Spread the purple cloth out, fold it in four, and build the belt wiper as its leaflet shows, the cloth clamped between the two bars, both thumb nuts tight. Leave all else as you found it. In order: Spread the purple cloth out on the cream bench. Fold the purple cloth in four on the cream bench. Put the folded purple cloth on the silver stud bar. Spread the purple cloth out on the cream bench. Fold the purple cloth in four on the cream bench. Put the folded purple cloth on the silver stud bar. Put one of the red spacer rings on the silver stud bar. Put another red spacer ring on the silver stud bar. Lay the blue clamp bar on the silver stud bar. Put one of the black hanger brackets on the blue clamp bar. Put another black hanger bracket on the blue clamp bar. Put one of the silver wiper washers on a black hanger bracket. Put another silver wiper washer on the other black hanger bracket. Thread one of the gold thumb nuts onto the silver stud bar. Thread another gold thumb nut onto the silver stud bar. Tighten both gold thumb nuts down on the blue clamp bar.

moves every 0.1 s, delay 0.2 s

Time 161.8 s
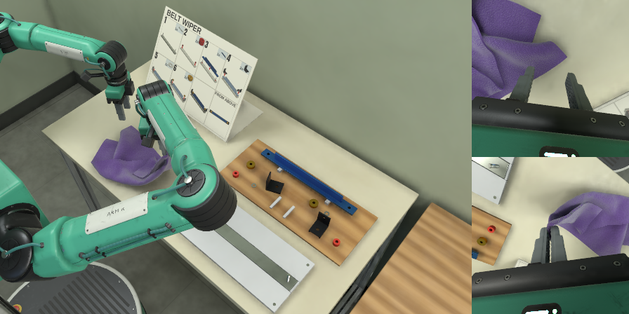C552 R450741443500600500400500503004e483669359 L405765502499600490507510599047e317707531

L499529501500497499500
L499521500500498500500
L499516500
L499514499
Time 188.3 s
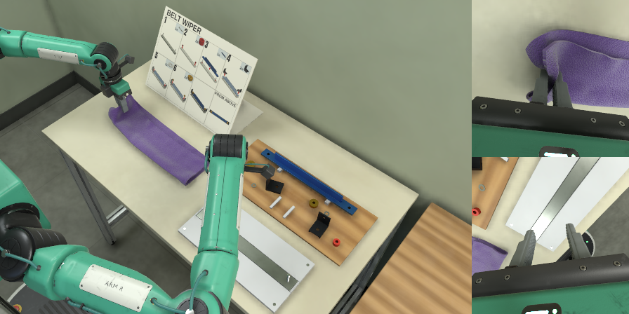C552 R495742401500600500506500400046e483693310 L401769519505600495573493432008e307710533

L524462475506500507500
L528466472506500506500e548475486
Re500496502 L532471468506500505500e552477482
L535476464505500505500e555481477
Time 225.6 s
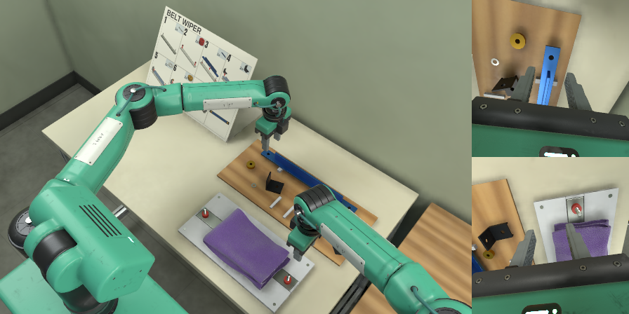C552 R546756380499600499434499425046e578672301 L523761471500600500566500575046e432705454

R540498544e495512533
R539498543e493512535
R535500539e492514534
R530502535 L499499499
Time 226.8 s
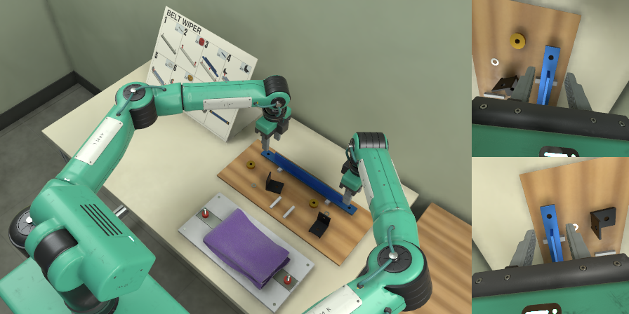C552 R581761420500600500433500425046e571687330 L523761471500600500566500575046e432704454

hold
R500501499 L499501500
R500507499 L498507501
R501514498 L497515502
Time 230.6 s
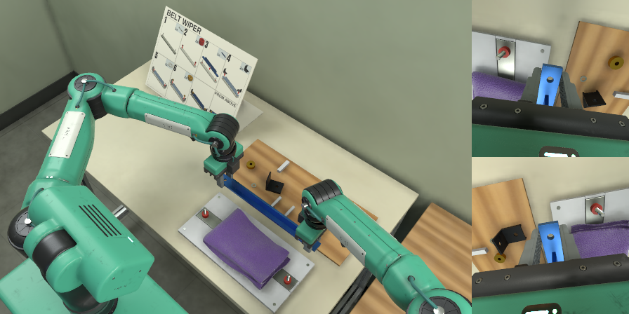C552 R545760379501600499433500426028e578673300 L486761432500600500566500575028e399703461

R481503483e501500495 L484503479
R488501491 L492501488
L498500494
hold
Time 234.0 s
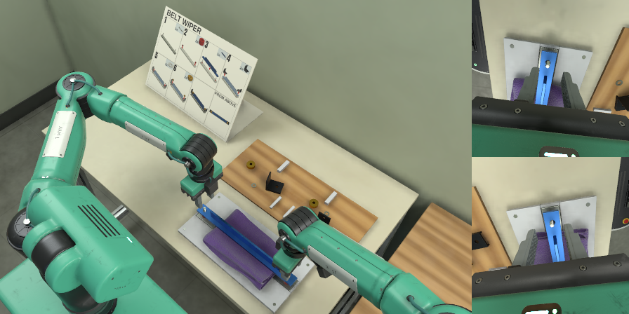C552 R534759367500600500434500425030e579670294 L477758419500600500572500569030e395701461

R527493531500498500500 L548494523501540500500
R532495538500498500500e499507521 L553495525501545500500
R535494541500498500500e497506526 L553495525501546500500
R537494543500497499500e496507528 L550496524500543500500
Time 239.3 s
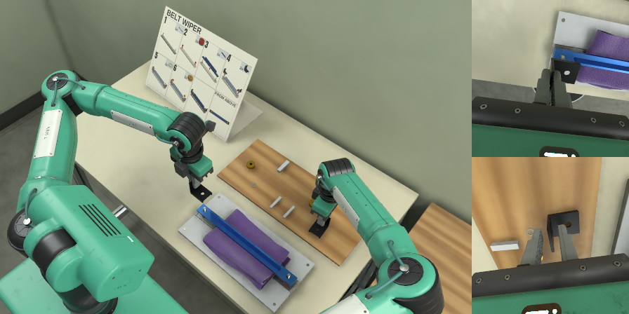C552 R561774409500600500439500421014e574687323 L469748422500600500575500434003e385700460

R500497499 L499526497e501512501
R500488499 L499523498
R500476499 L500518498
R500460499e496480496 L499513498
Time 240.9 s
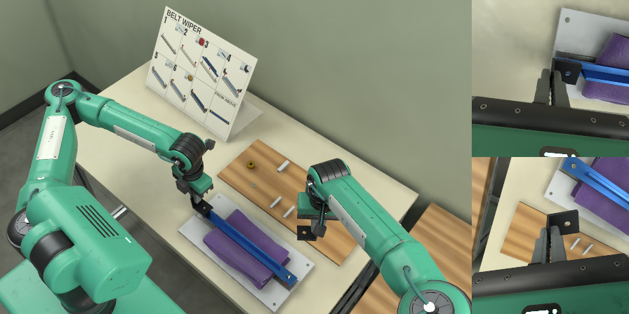C552 R546742379501600500403501525003e572657296 L468765422502600500575498434004e384708461

R484506465500530501500e505504477
R487509472499517501500e508511482
R490511478499508500500e507512488
R494508488
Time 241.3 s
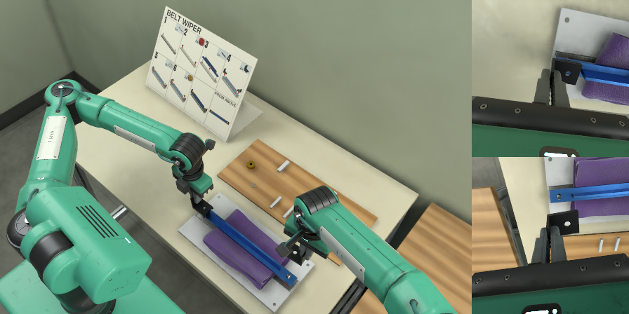C552 R539745364500600500423500564003e574659285 L469765422502600500575498434004e385708461

hold
R500499500
hold
hold
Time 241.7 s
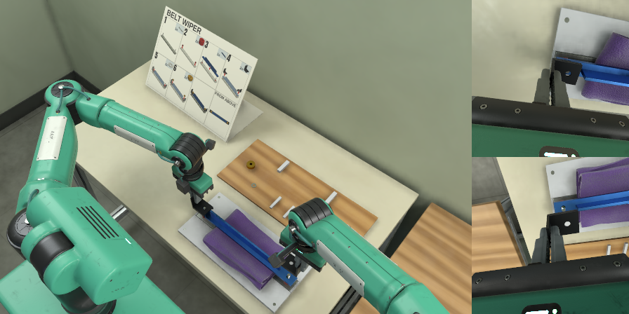C552 R538747361501600499425501566003e575660284 L469765422502600500575498434004e385708461

hold
hold
R501499499
hold
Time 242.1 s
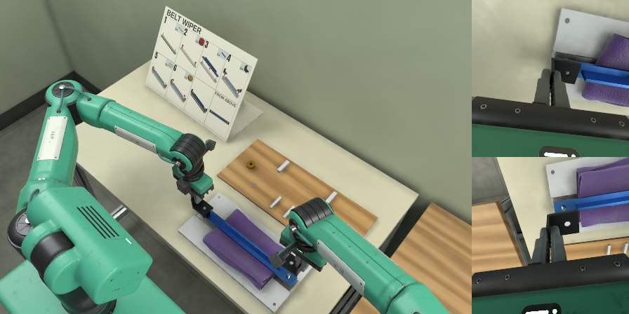C552 R538747361501600499425501566003e575660283 L469767422500600500575500434004e386709461

hold
hold
hold
R499510500 L500499499499500500520
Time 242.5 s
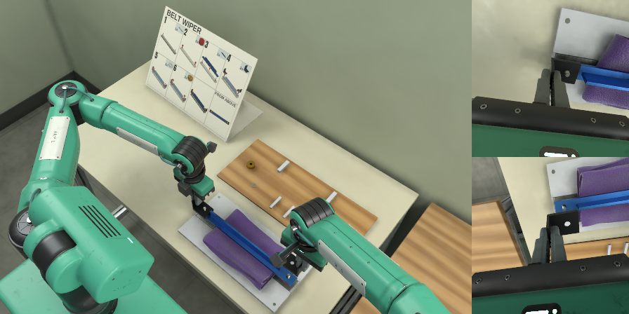C552 R538747361501600499425501566003e575660283 L469767422501600500575500434004e386709461

R498519500 L500498499
R498526499 L500488499
R498528499501500500500e512524509 L500477500500500500505
R498525499e512525507 L505470502501496500500
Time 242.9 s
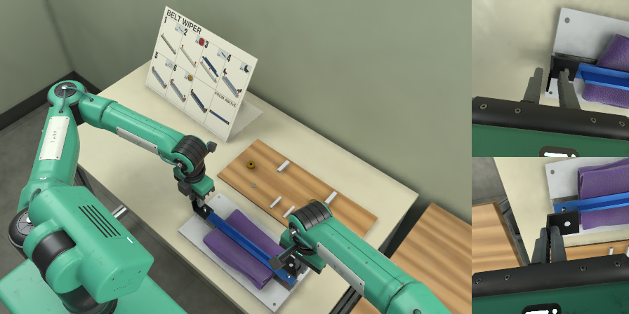C552 R538753361501600499425501566003e576663286 L469765421501600499575499434024e386709461

R498520499 L514470506501491500500
R499514499 L526480511500484501500
R499511499 L537492517500477500500e531494500
R500509500 L548500522500470500500e538497499
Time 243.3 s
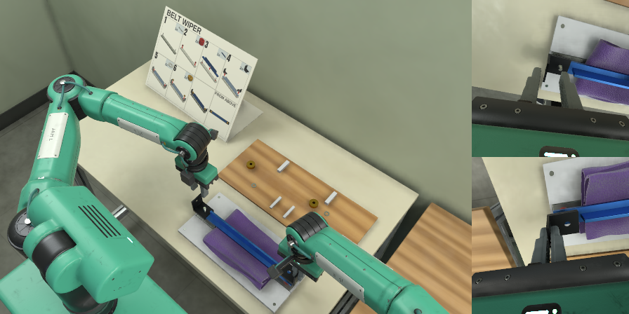C552 R538762361501600500425501566003e579670289 L475754424500600500583500444028e390703461

R499508500 L554502524500466500500e543497497
R499509499500500501500 L552503523500467500500
R499508499 L546505521501472499500
R498505499 L539512518501480499500
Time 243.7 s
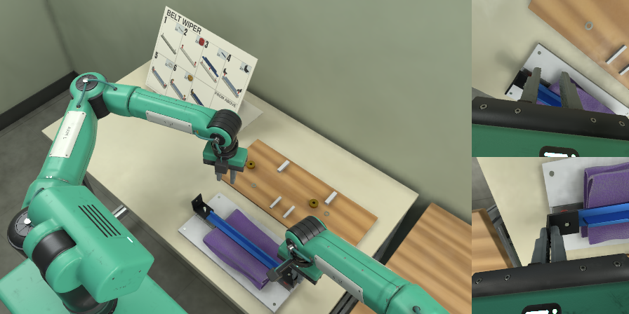C552 R538767361500600499425500566003e580671290 L497755436499600499599501490028e407702460

L533520515501487499500
L524523511
R499499500 L515521507
L507513503
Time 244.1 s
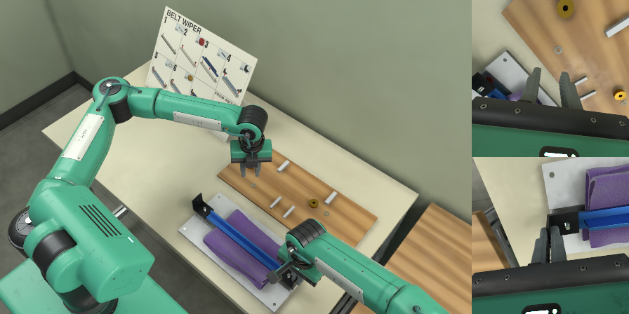C552 R538768361500600500425500566003e580672291 L510763442500600499600500506028e419706458

hold
hold
L499499500
hold
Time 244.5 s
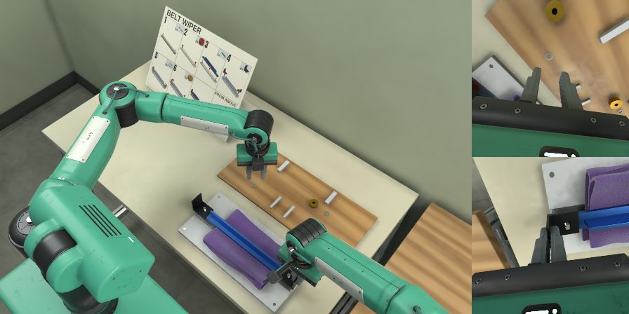C552 R538768361500600500425500566003e580672291 L511765442500600500600500506028e420707458

hold
R498499500
R497499500 L499499500
hold
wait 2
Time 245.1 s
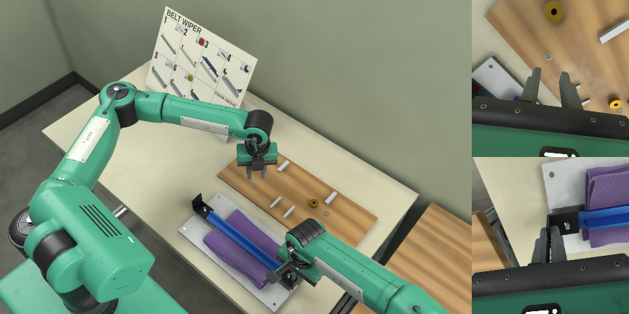C552 R538768361501600499425501566003e580672291 L511765443500600500600500506028e420707458

R498499500500500500520 L498507501
R498498500 L497515503500499500500
R498490500 L496521504
R499480500500500500505 L496523503
R501471503500498500500 L496521502
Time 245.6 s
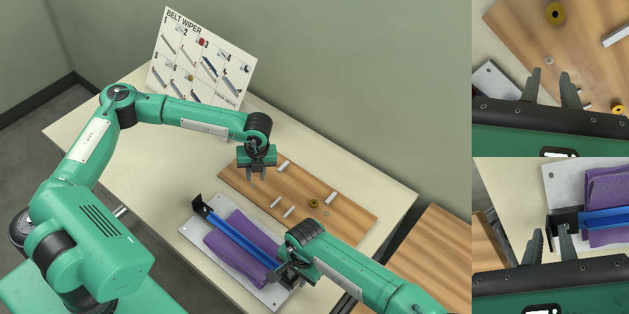C552 R537766361501600499425501566023e580671291 L511771444500600500600500507028e420710458

R504470508500495500500 L498517501
R509478519500491500500 L499513500
R514489529500486500500e498500518 L499510500
R518497540500481500500e498505528 L499506500
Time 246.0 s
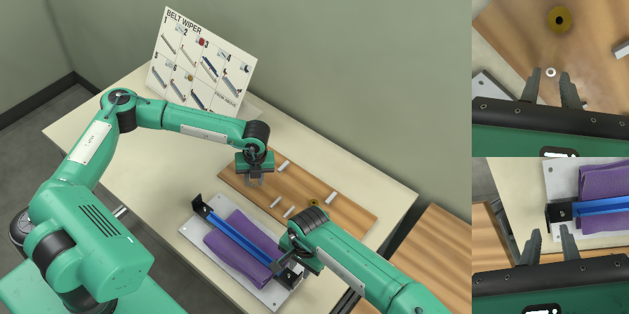C552 R539756365501600500420501561028e578668289 L510778444500600500600500507028e419714458

R522500547500478500500e499510534
R523501550500476500500e499515537
R524502551501476500500e497516538
R524502551501476500500e495517538
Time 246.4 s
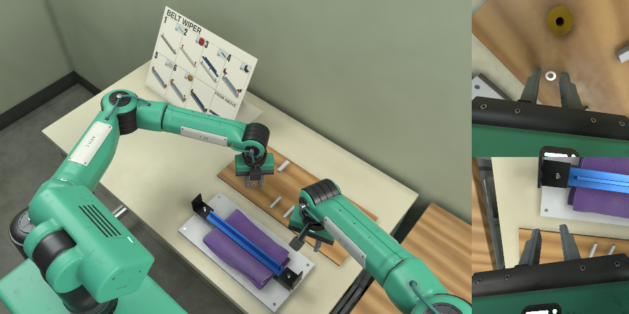C552 R549755386500600499405500530028e577671302 L510780445500600500600500507028e419715458

R523502548501477500500e494517537
R520504542501481500500
R517508536500486500500
R515514531500491500500
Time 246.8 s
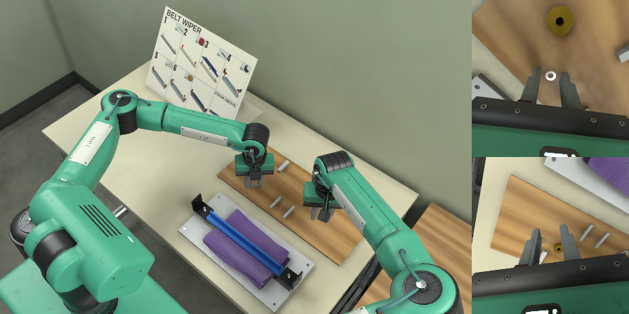C552 R557756404499600500400499503028e575678316 L510780445500600500600500507028e419715458

R513520527501495499500
R510520521501498499500
R507516515
R504509508
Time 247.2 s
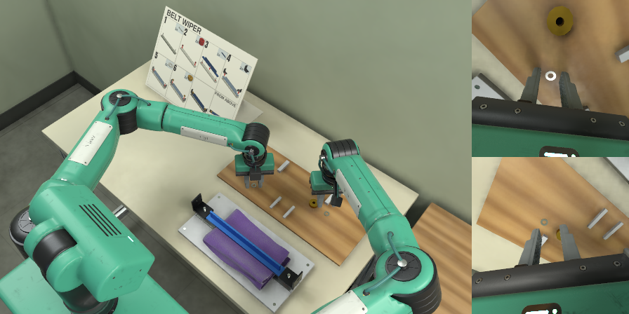C552 R563764416499600499400499494028e572685327 L510780445500600500600500507029e419715458

hold
hold
hold
hold
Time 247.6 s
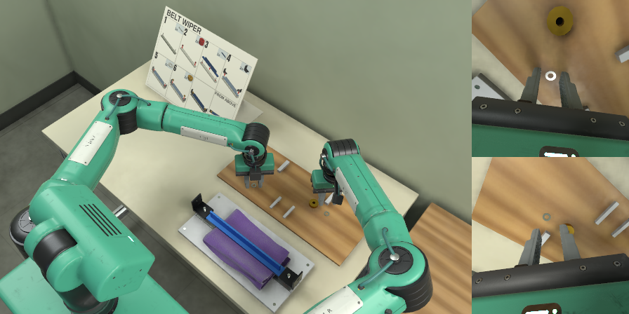C552 R564766418500600500400500494028e571687329 L510780445500600500600500507028e419715458

hold
hold
R500499499
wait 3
R501507498 L499500499500500500471
R502515498
R503521498
R503522498 L500499499
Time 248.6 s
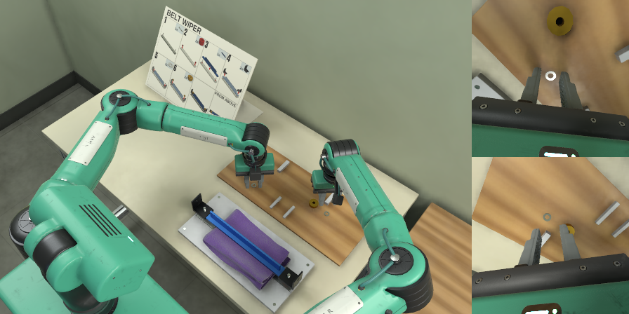C552 R564768418500600500400500494028e572689329 L510780445500600500600500507014e419715458

R502521498 L500491499
R501517498 L500480500
R500512499 L500466500
R499510499e499508504 L498457499e501478500
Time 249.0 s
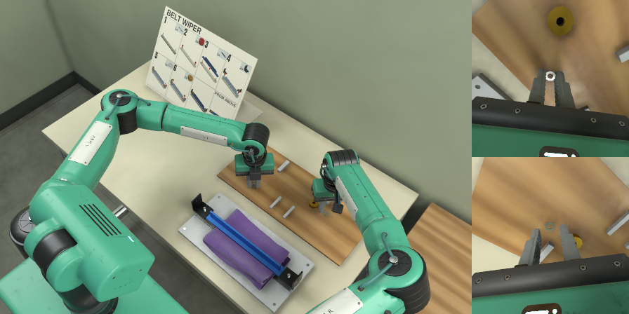C552 R566777417500600500400500494028e572694330 L510778445500600500600500507014e419713458

R499505499e498503504 L493457495500496500500
L487463490500491500500
L477476483500484501500
L469487477500478501500
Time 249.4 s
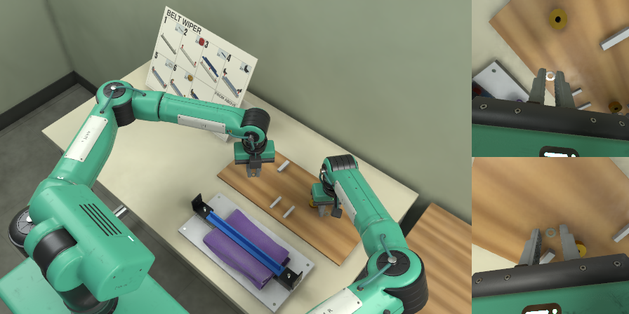C552 R566780417500600500400500494028e572694330 L508762444501600500599499510014e416705459

L461496471500473500500
L456499468500470500500
L456499469499470500500e472496503
L460499471499472500500
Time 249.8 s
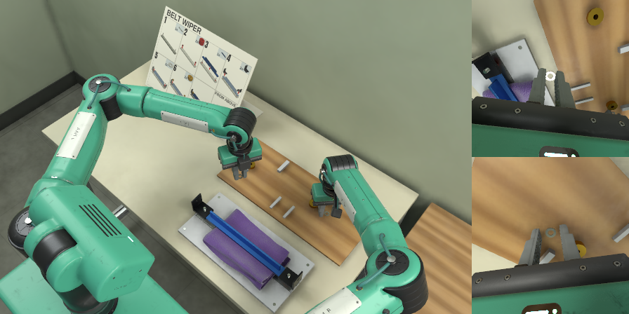C552 R566780417500600500400500494028e572694330 L493757432501600500588499547014e405703460

L466503474499478500500
L471507477500485501500
L477510482500491501500
L484510487
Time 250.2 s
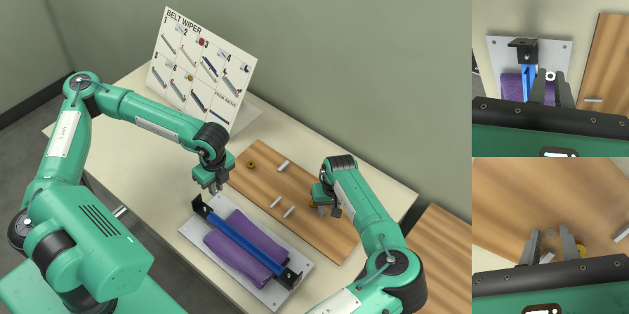C552 R566780417500600500400500494028e572695330 L480758422501600500570499571014e396702461

L491507493
hold
hold
hold
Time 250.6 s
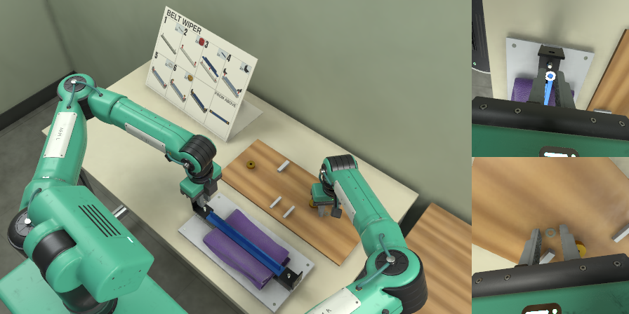C552 R566780417500600500400500494028e572695330 L474762417500600500566500575014e394704461

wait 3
L500499498
hold
L500499499
hold
R500500499500500500472 L500500499
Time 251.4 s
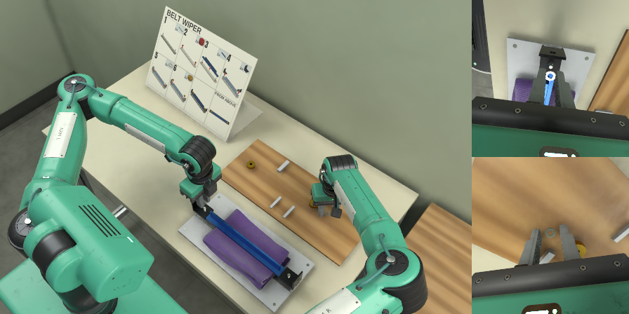C552 R566780417500600500400500494028e572695330 L474762417500600500566500575014e394704461

L500506499
L500512500
L499515500
R499499499 L499513500
R499490499 L500508499
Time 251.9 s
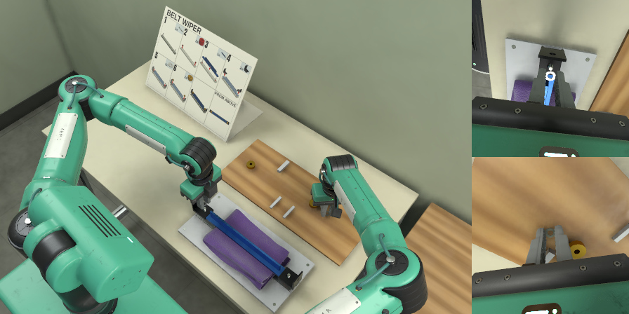C552 R566780417500600500400500494014e572695330 L474765417500600500566500575014e394706461

R500479499
R501464498
R499457497500499500500
R494456491500496500500
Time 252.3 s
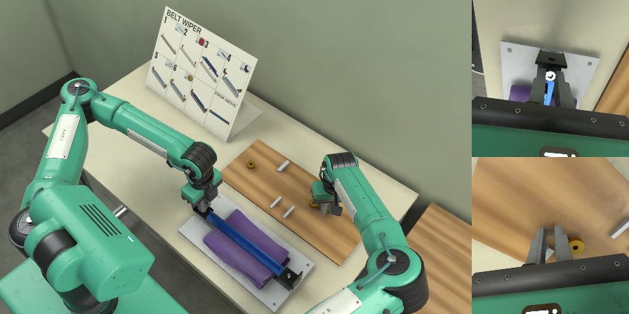C552 R566775417500600500400500494014e572691329 L474768418500600500566500575014e394707461

R488464482500492500500
R482478471500486500500e507483477
R476490462500481500500e509487473
R471497455499478500500
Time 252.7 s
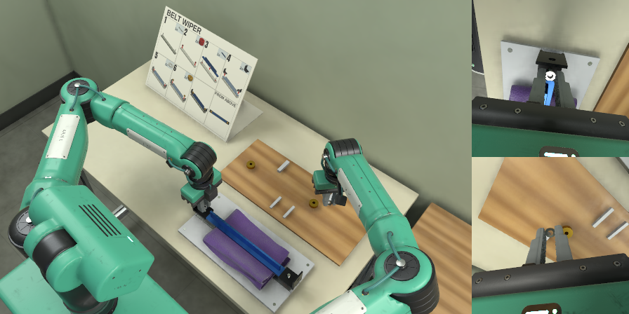C552 R563759413500600501401500486014e574682321 L474768418500600500566500575014e394707461

R468498451499476500500
R467499449499475501500
R467499449500475501500e508497468
R469500453500477501500
